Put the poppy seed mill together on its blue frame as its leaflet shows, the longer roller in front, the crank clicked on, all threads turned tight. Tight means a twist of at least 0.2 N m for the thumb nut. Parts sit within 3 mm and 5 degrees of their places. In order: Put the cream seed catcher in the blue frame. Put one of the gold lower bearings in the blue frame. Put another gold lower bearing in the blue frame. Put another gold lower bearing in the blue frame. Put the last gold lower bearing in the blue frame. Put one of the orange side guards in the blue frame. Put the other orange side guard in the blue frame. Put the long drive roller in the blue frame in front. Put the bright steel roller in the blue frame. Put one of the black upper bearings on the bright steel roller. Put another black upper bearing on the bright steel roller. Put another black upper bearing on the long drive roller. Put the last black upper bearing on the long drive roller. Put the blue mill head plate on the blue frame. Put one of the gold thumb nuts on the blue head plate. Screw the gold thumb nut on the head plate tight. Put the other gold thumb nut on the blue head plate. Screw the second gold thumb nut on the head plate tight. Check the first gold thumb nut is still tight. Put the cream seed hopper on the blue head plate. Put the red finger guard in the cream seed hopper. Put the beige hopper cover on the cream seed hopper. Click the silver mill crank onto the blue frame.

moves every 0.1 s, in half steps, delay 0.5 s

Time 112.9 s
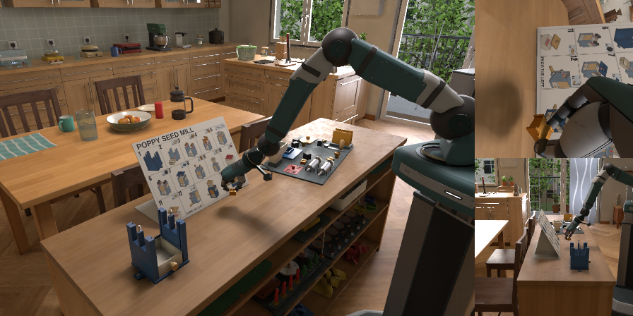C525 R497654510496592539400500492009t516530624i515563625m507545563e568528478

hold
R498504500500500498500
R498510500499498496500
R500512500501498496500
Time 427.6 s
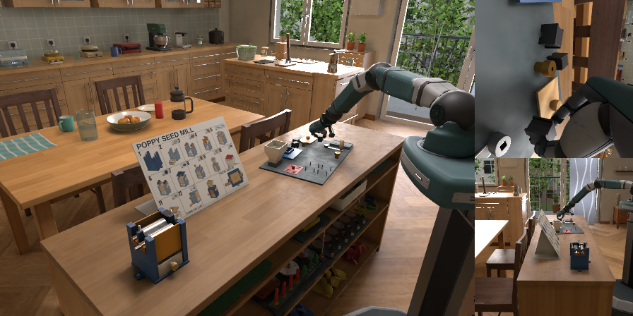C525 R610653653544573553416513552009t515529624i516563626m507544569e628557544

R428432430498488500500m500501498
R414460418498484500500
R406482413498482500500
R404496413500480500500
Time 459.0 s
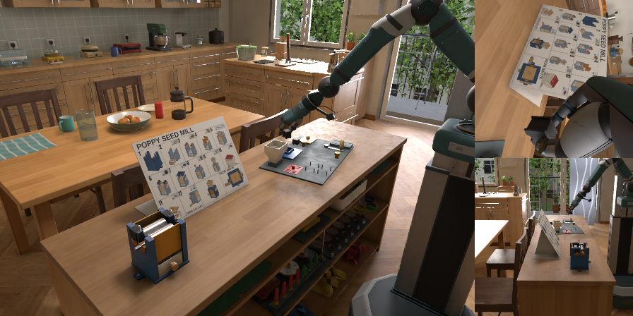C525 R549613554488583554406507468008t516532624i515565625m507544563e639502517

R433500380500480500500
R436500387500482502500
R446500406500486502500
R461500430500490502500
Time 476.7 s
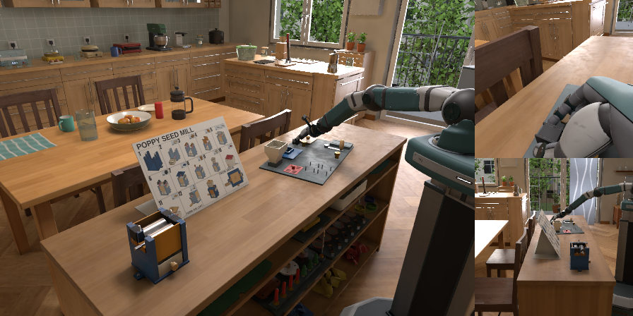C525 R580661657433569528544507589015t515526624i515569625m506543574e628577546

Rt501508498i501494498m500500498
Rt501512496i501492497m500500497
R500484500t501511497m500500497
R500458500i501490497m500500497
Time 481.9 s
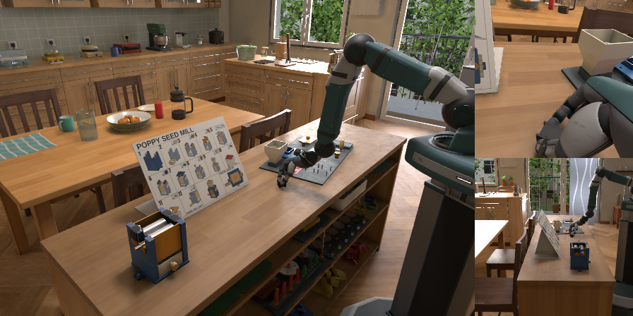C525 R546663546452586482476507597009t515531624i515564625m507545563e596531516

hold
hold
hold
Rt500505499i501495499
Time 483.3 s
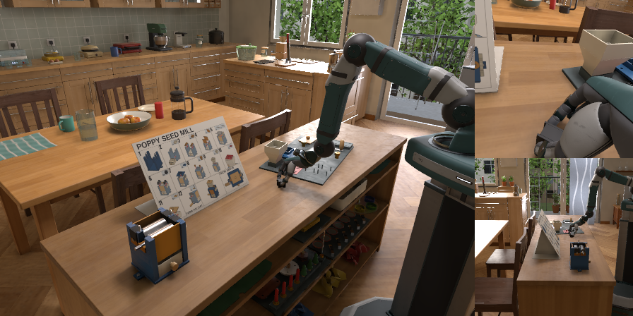C525 R546663546452586482476507597016t515526624i515569625m507545563e596531516

R514514500488518513500t501500500
R510510501493514509500m500500502
hold
hold
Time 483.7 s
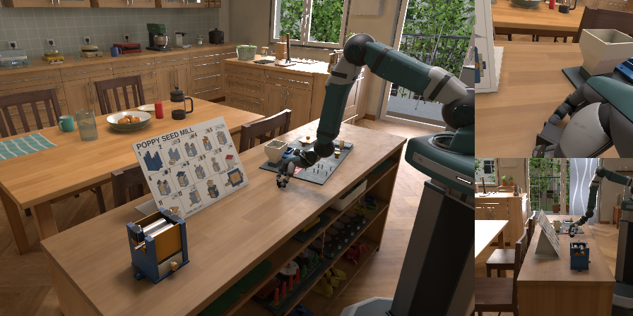C525 R546663546451585482477507597020t514523624i515571625m507544571e596532517

hold
R502502502501492490500
R499502504503486480500i499501501
R500500502500490486500i499502501
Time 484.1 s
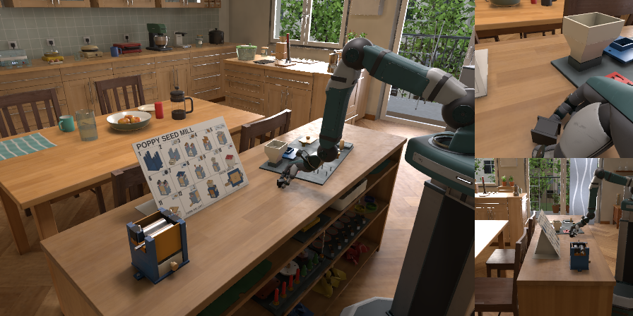C525 R548665546442579483489513598020t515523624i515570625m507544573e595535518

R502502500499496494500i499504501
Ri499504500
hold
Rt500505500i499497500
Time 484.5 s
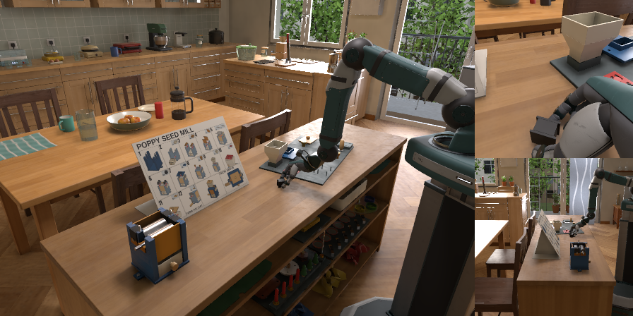C525 R548665547444581482487513598019t515523624i516570625m507544574e596534518

hold
Rt500505500
Rt500505500i500495500
Rt500505500i500495500
Ri500495500
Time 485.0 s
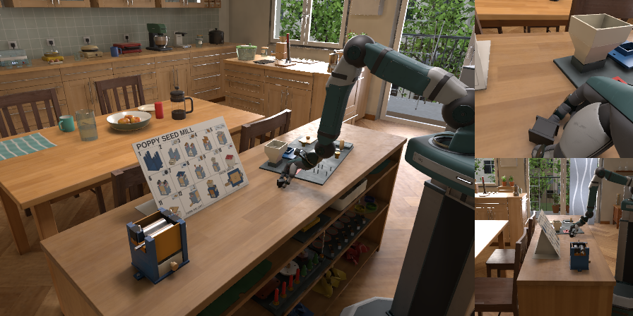C525 R549665547450584480484514598019t515523624i516569625m507544574e596533518

Rt500502499i500497499
Rt500506498i501494498m500499498
R498504498500498498500m500500497
R496502497501490490500t500508498i500493498m500500497
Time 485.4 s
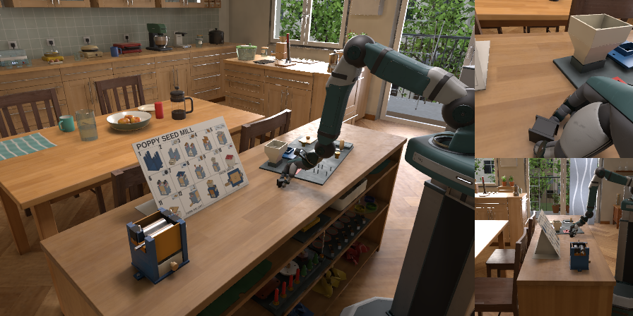C525 R549665547450584480484514598012t515529624i515566625m507544574e596533518

R494500499504482482500m500500497
R494500499507472475500m500500497
R492500501510462469500m500500497
R490500501512456469500
R490500501514454470500t500507499i501495499m500500497
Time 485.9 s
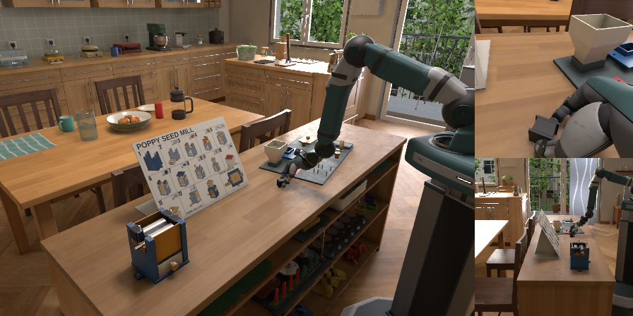C525 R549666547451585480483513598009t516530624i516564625m507544571e596533518

R490500499516452472500t500506499
R490500499517450476500
R492500497519448478500t501508498i501494499
R493502495519448480500t500507498
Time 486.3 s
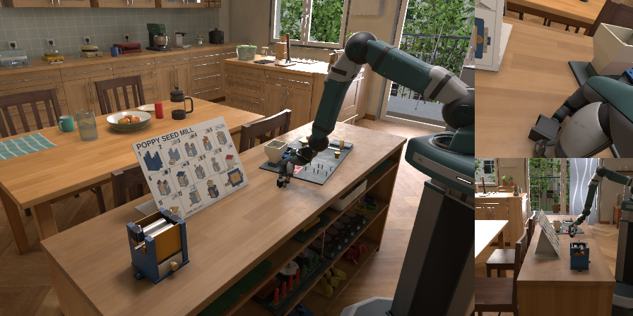C525 R548665547475594476462513592009t515530624i515563625m507544568e597530517

R493502495520450483500t501508498
R493502495522450485500
R495504493524448487500
R495504491526448487500t500507498m500500499
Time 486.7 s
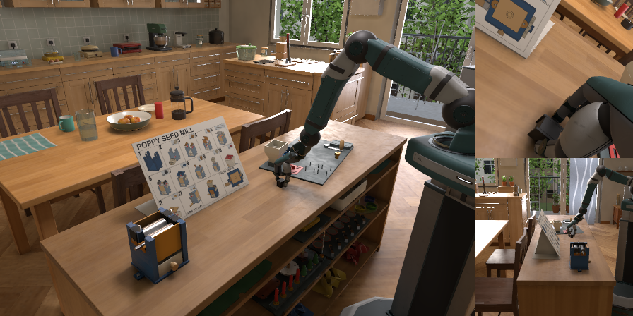C525 R548665548502599484434513574009t515530625i515564625m507544565e596529515

R497504492528450489500
R497506492529452494500
R499506492533454496500
R501506490535454496500
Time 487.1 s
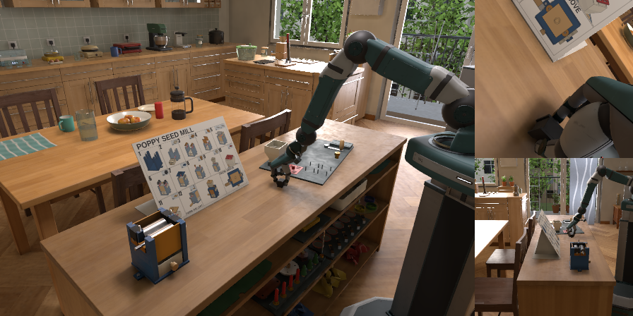C525 R547665548517598504412513545009t516530625i515563625m507544565e595529514

R503506490538456499500
R503508492540460503500
R505508493540466505500
R505508495537470507500
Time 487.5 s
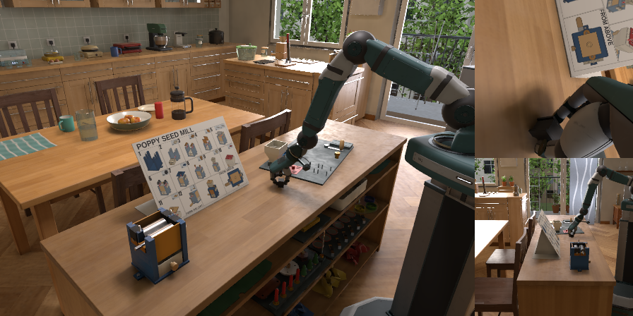C525 R546665547516593532402513512009t515529624i515563625m507544564e593529512

R504508497531478506500
R503506496524486505500
hold
R500502500504498501500
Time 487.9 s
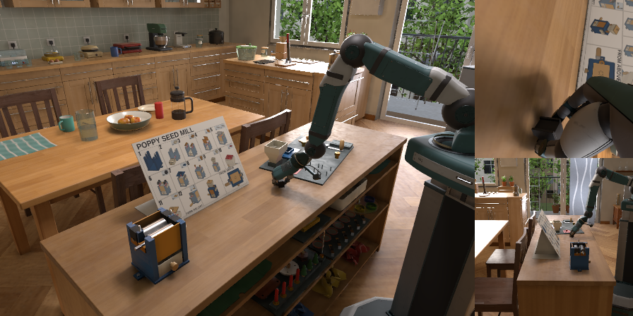C525 R546666547501579561402513484009t515530624i515563625m507544564e591532510

hold
hold
Rt501506499i501496499
Rt500502500i500499500
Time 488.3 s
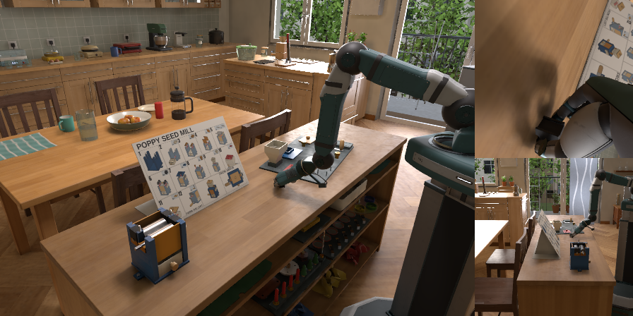C525 R546666546488565575405514473009t515530624i515563625m507544564e589537511

Rt500499500i500501500
Rt500497500i500503500
Rt500495500i500506500
Rt500494499i500509500m500499504
Ri500509500m500500504
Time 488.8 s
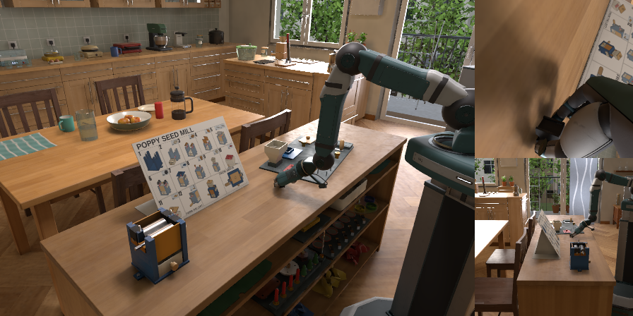C525 R546666546488564576405515472009t515530624i515563625m507544564e589537511

Rt500498500i500508501m499500506
R500500500496502501500i500507501m499500506
R500494502486510502500m500500502
R498486502477518503500m500500502
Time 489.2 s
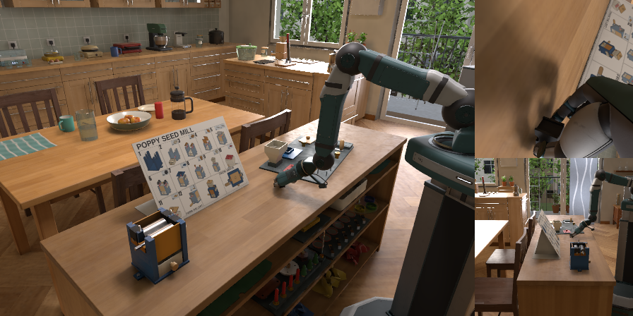C525 R546666547488564576405515472013t515526625i515565625m507544564e589538511

R497482504475522505500i500501500m500500502
R498484502477520503500i500497500
R498490500486512502500i500496500
hold
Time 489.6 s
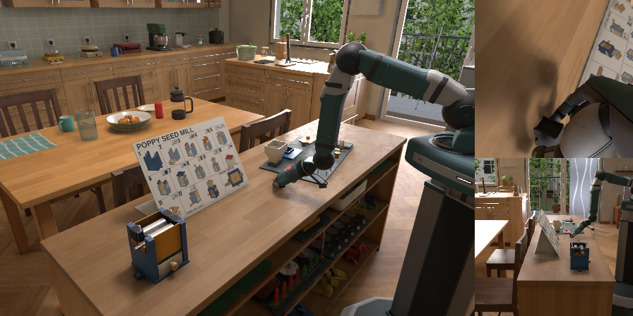C525 R547666546488565575405514473021t515522624i515572625m506543571e589537511

hold
Ri500499500
hold
R500500502
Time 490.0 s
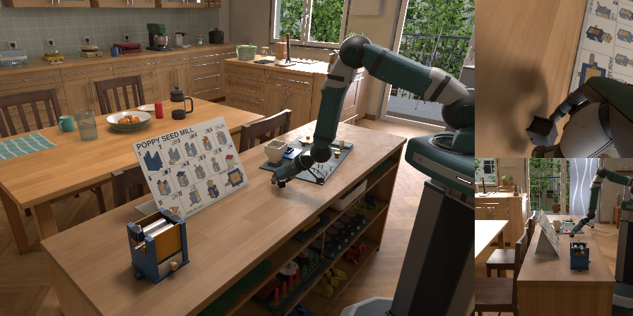C525 R546663546496577564402508484022t515522624i515575626m506543573e591532510

R501500504498502500500
R501500504
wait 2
Rt500505500i500494500
hold
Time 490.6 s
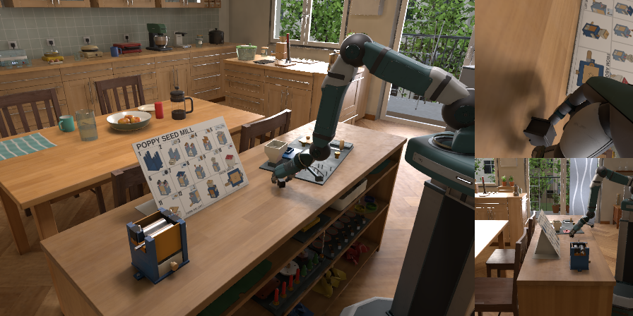C525 R546663547497578562401507486021t515522624i515572626m506543574e591531510

Rt500505500i500494500
Rt500505500i500494500
Rt500505500i500494500
Rt500502500i500498500
Rt500503499i500495498
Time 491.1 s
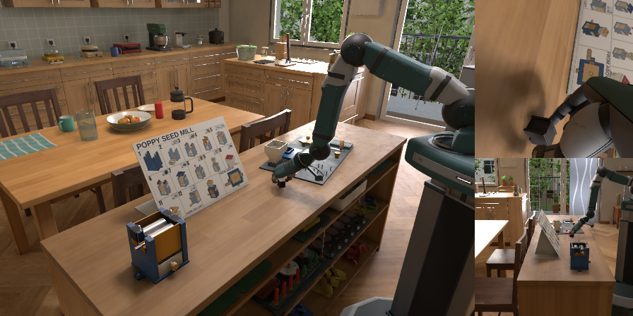C525 R547663547498578562401507487017t515524624i515569626m506543574e592531510

Rt501507498i502491497m500500498
R500496500t501511497i502488496m500500497
R500472500i502490497m500500497
R500444500t501511497i501489497m500500497
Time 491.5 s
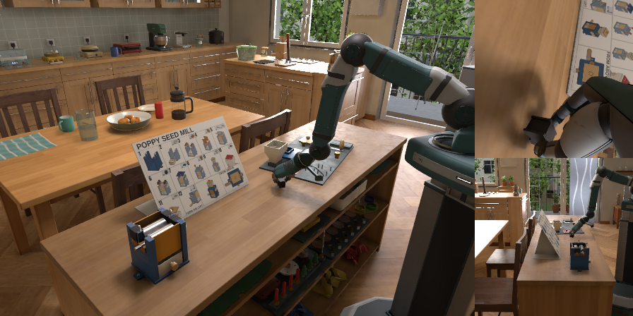C525 R547663547498578562401507487010t515528625i515564626m506543574e592531510

R500414500m500500497
R500390500m500500497
R498374502
R492370501m500500497
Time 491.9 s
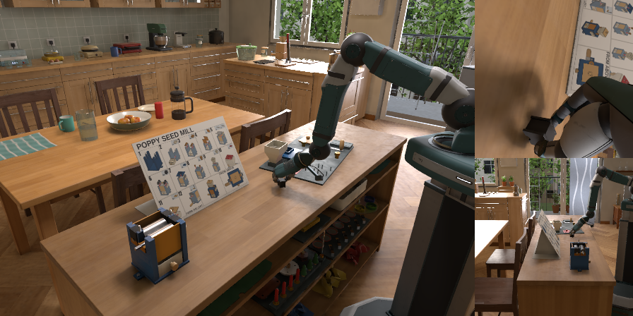C525 R547662547498578562401507487009t515529624i516562625m506543572e592531510

R467378502500496500500
R439392504500494500500m500500497
R406426508500492500500
R382460507500490498500
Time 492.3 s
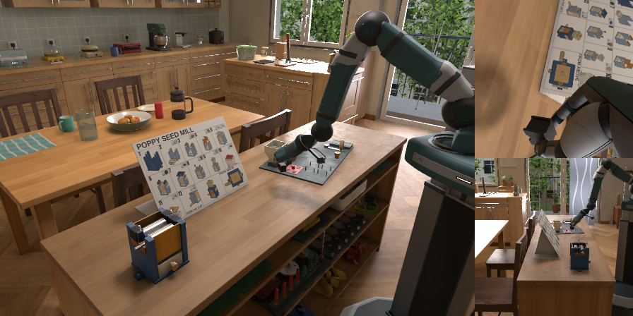C525 R546641547497578562401507487009t515529624i515562626m506544568e599515506

R376486504500488498500m500501498
R387496503500490500500
R411498500500494502500
R438500498500496502500
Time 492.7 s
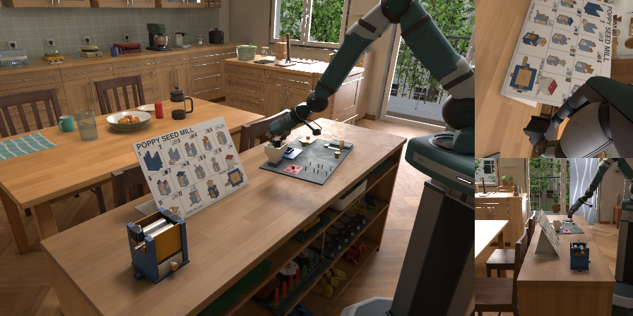C525 R537616547495578562402507484009t515529624i515562626m507544565e610499496

R468502496
R490500497
hold
hold
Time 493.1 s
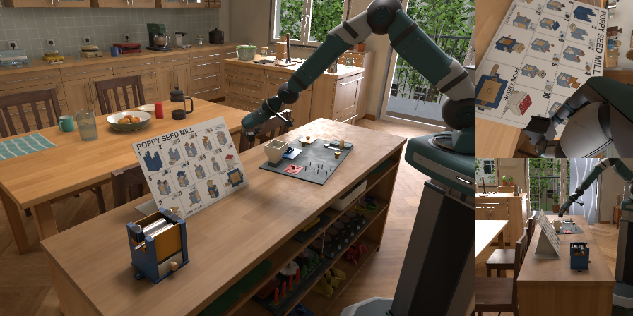C525 R512613549492579561403508476009t515529624i515562626m507545563e601506496

hold
B500500508
R500500500 B500500522
R498500498 B500500539
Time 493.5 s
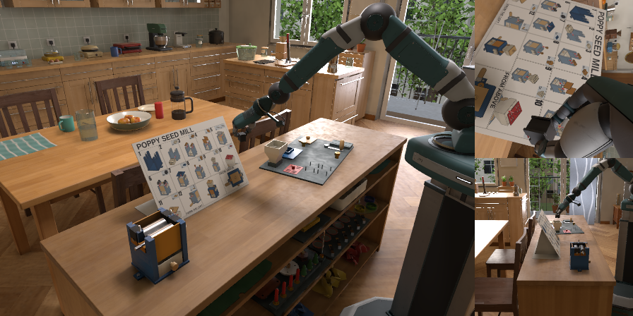C525 R505613549490579561403507475009t515529624i515562626m507545563e598510496

R499500496 B500500552
B500500561
B500500567
B500500569
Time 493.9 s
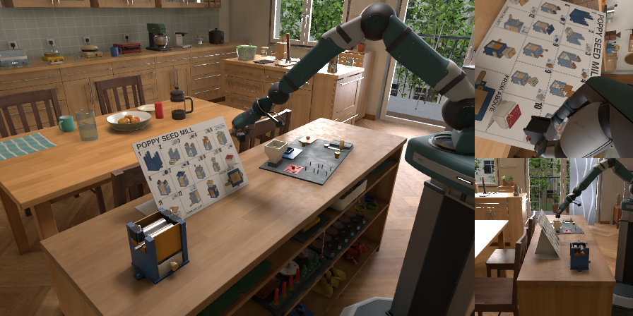C525 R504613546489579561404507473009t515529624i515562626m507545563e597510496

R500500498 B500500566
B500500560
B500500550
R500500502 B500500537
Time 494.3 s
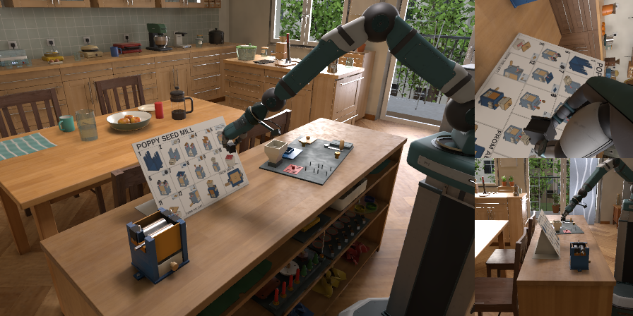C525 R494613517479579558410507458009t515529624i515562626m507545563e595511485

B500500521
R500500502 B502500507
R500498502 B511500500
B525500499
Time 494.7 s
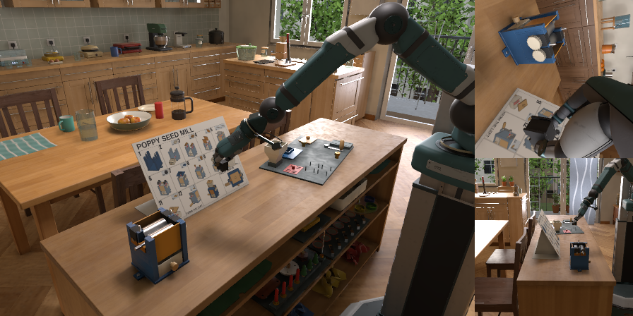C525 R489613482468579553420507441009t515529624i515562626m507545563e594511469

B539500500
B550500500
B556500500
Rt500510497 B558500501
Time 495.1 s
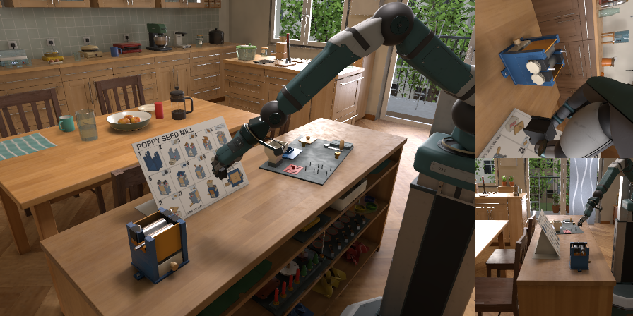C525 R488613472465579551423507437009t515529624i515562626m507545563e594511463

B556500501
B550500501
B540500501
B527500500
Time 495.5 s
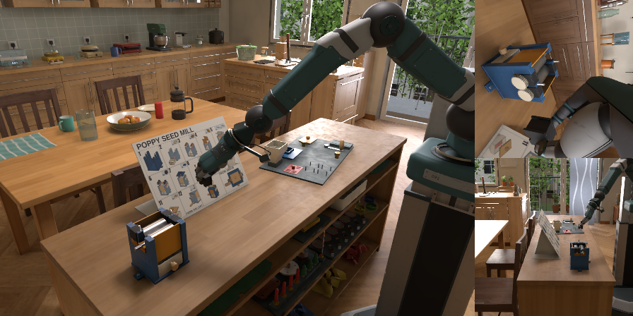C525 R475613459465579551423507437009t515529624i515562626m507545563e583510452

B513500500
R504498503
hold
hold
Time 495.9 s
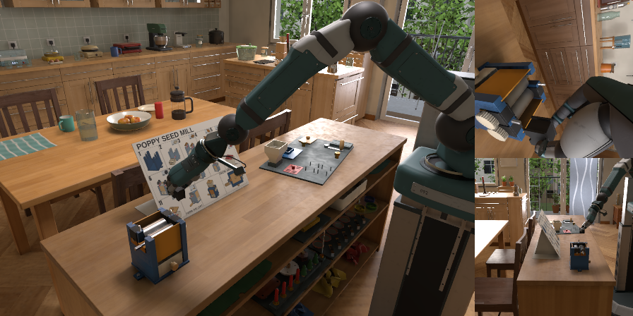C525 R459613441465579551423507437009t515529624i515562626m507545563e567510434

hold
hold
hold
hold
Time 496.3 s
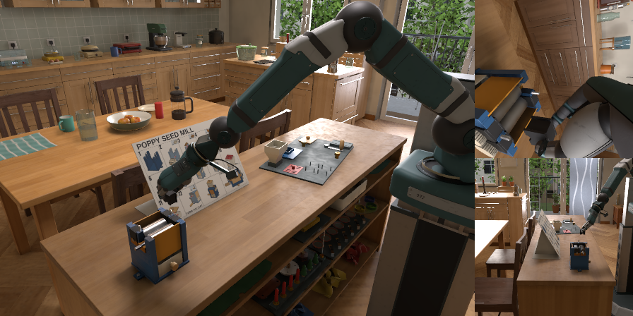C525 R456613438465579551423507437009t515529624i515562626m507545563e562510429

hold
R483502478498496512500
R464506453499494524500
R452516435498492534500
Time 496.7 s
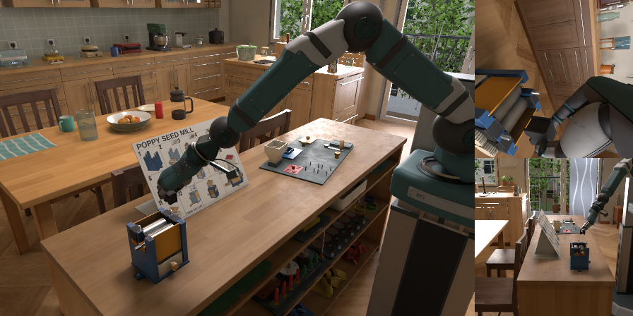C525 R456613437465579551423507437009t515529624i515562626m507545563e562510429

R451526431497492536500
R466536451497494524500
R487542478499498510500
R497528494
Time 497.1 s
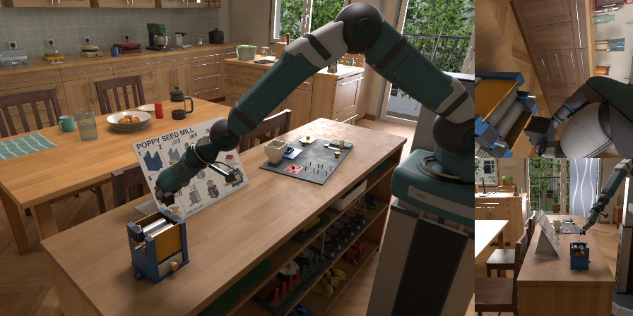C525 R453613434460577550424502436009t515529624i515562626m507545563e561511428

hold
hold
R502500498
R500500498500500502500
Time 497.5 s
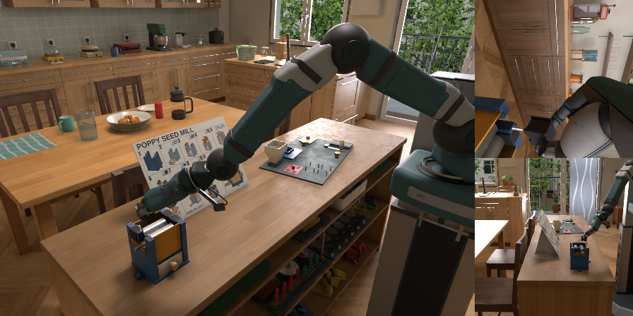C525 R444620423443568547428486432009t515529624i515562626m507545563e555520423

R492500497
R486500498497500504500
R488500498
hold
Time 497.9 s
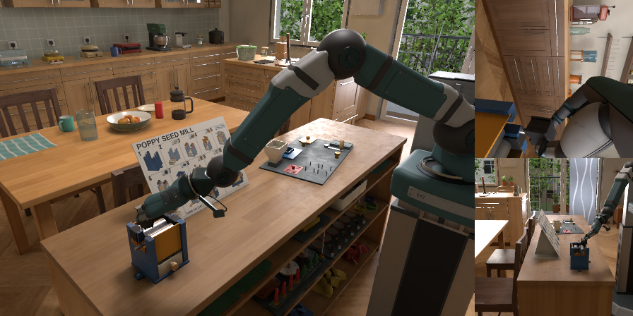C525 R444622423443568546428486432009t515529624i515562626m507545563e553523423

hold
hold
hold
R500518502500500500500
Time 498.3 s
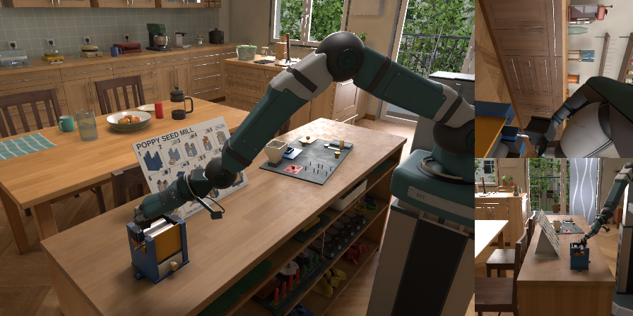C525 R442622422442567546428484432009t515529624i515562626m507545563e553524423

R500534502
R500528500498500500500
R500510500
R502504500
R500504500500500500500
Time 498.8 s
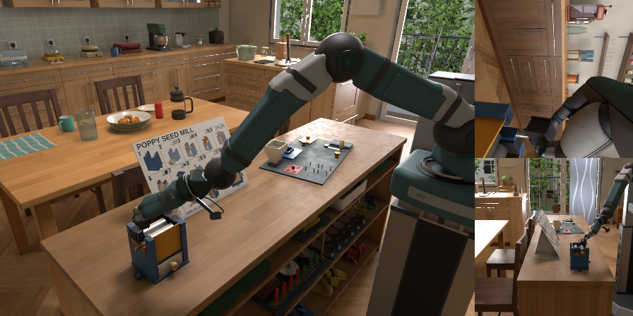C525 R442622422441567546428483432009t515529624i515562626m507545563e553525423

hold
R497502496
R501502494
R503502494500500498500
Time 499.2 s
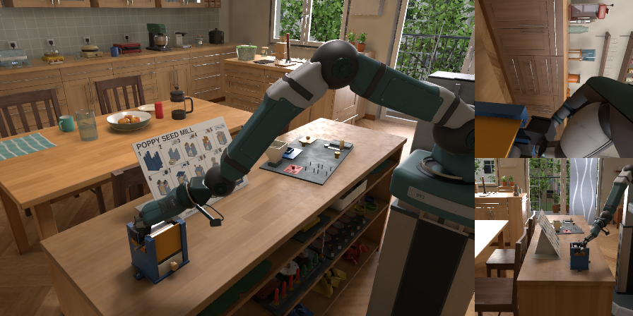C525 R442627422442567546428483433009t515529624i515562626m507545563e551528423

R500502498499500490500
R496502499500500482500
R490504501501500474500
R488506502502500470500
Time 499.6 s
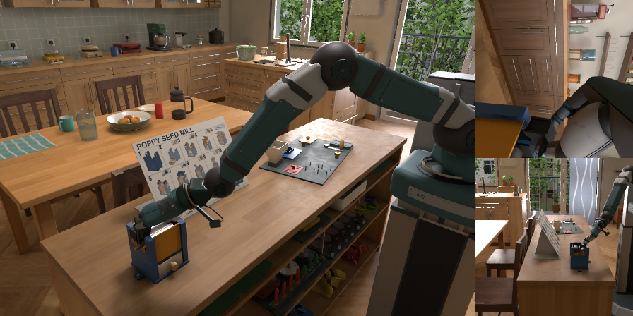C525 R442628422442567545428483433009t514529624i515562626m507545563e550529423

R490506503501502476500
R494508501500502484500
R496510501499500490500
hold
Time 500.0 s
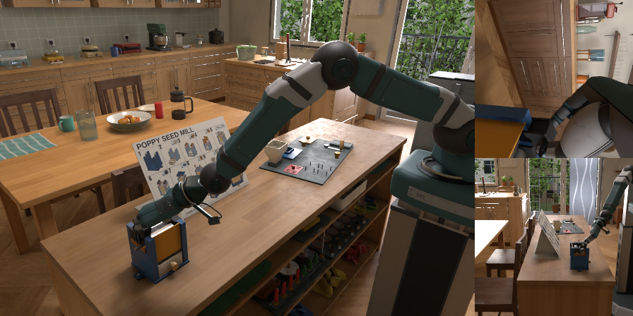C525 R442629421448572546427490432009t514529624i515562626m507545563e551529422

hold
Rt503510498
R500506500500500500500
R500498500
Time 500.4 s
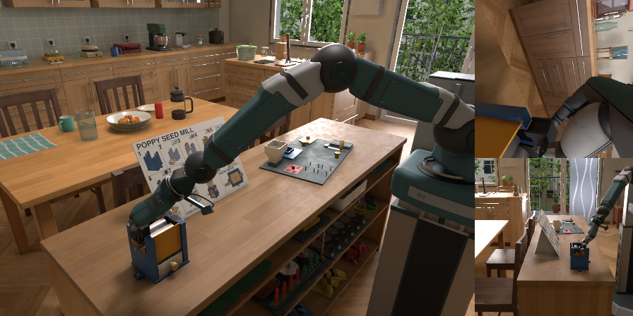C525 R440629422460579546426502433009t514529624i515562625m507545563e550530422

R498490502
R498490502
R500492500
hold
hold
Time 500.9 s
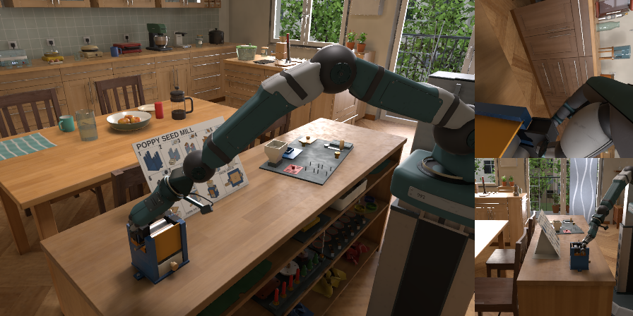C525 R440629422461580546426503433010t514529624i515562625m507545563e550530422

hold
hold
hold
R500500498
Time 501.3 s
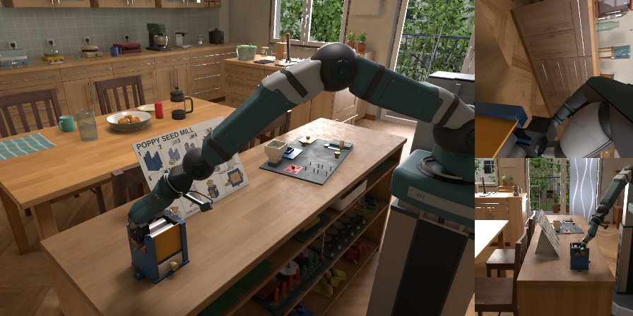C525 R440627422461580546426503433010t515529624i515562625m507545563e550529423

hold
hold
hold
R502498500499500504500
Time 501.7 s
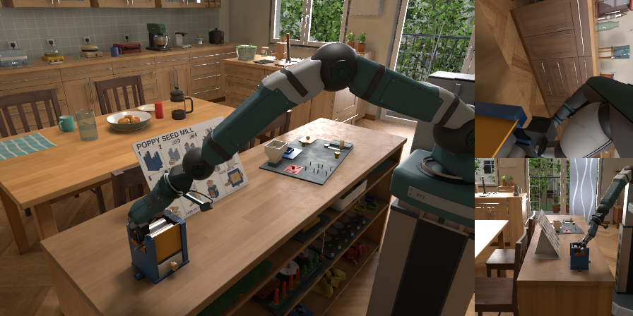C525 R440627422461580546426503433010t515529624i515562625m507545563e550529423

R504498501499500508500
R504500503501500510500
R504500503501500510500
R506500501499500508500
R504500501499500508500
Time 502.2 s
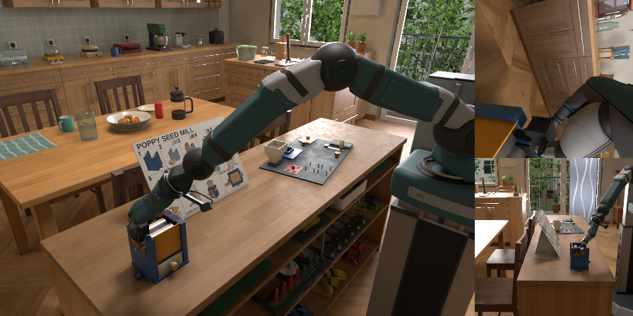C525 R440627422461580546426503433010t515529624i515562625m507545563e550529422

R504500501501500510500
R504502503501500510500
R504500503501500510500
R504500501501500510500
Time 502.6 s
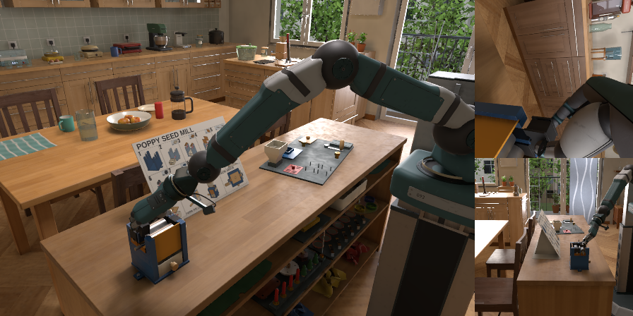C525 R441627422456577546426498433010t515529624i515562625m507545563e551528423

R504500501499500508500
R504500501499500508500
hold
hold
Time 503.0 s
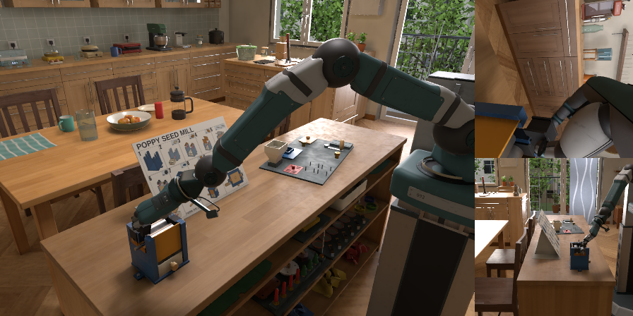C525 R441627422450574546426493433010t515529624i515562625m507545563e551527423

hold
R498502502t500511498
R496502501
hold
